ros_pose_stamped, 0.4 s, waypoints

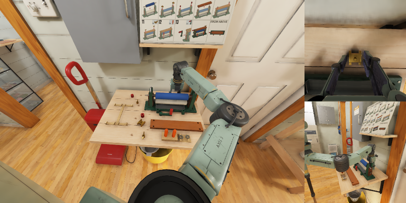R 860 90 26, 12 4 -99, 31 -95 0, 46. Base. Head 21 43. Camera 233 30 539, 68 26 -69, 36 -93 0
pose: {position: {x: 0.8600, y: 0.0900, z: 0.0260}, orientation: {x: -0.986, y: -0.158, z: -0.062, w: 0.010}}
gripper: {position: 0.0456}
base: {forward: 0.0000, left: 0.0000, turn_left: 0.000}
head: {pan: 0.369, tilt: 0.758}

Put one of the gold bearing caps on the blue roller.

pose: {position: {x: 0.8600, y: 0.0899, z: 0.0230}, orientation: {x: -0.986, y: -0.158, z: -0.062, w: 0.010}}
base: {forward: 0.0000, left: -0.0001, turn_left: 0.000}
head: {pan: 0.367, tilt: 0.756}
